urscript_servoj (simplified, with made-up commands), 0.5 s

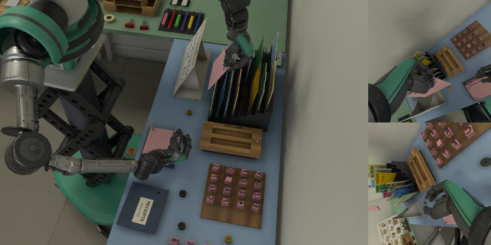R joints 45 65 -79 95 -35 30 -142, 434 -144 129, -7 100 -4, 61 1 -79, 19, tips 15 30 124, 24 64 126, 6 64 125, -10 40 66, -21 39 59. L joints 86 12 -67 64 66 -101 52, 545 17 335, -46 -3 -89, -89 -7 46, 0, tips 15 -39 124, 23 -53 125, 7 -54 125, -10 -42 56, -22 -42 51. Torso joints 348. Base. Camera 630 -882 1184, -15 59 -79, 97 25 0
right: servoj([0.7829, 1.1367, -1.3823, 1.6549, -0.6026, 0.5157, -2.4797])
right: rq_move(204)
right: set_thumb([0.015, 0.030, 0.124])
right: set_index([0.024, 0.064, 0.126])
right: set_middle([0.006, 0.064, 0.125])
right: set_ring([-0.010, 0.040, 0.066])
right: set_little([-0.021, 0.039, 0.059])
left: servoj([1.4944, 0.2013, -1.1679, 1.1227, 1.1560, -1.7577, 0.9021])
left: rq_move(255)
left: set_thumb([0.015, -0.039, 0.124])
left: set_index([0.023, -0.053, 0.125])
left: set_middle([0.007, -0.054, 0.125])
left: set_ring([-0.010, -0.042, 0.056])
left: set_little([-0.022, -0.042, 0.051])
set_torso([0.348])
set_base([0.000, 0.000, 0.0000])

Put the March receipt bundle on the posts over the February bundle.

right: servoj([0.6745, 1.0271, -1.2145, 1.5683, -0.4922, 0.5272, -2.7782])
right: set_thumb([0.014, 0.030, 0.124])
right: set_ring([-0.010, 0.040, 0.065])
left: servoj([1.3586, 0.0157, -1.2360, 0.9307, 1.1681, -1.6715, 0.9343])
left: set_thumb([0.017, -0.050, 0.120])
left: set_index([0.022, -0.048, 0.123])
left: set_middle([0.006, -0.049, 0.123])
left: set_ring([-0.011, -0.042, 0.057])
left: set_little([-0.021, -0.042, 0.051])
set_base([0.000, 0.000, -0.0001])
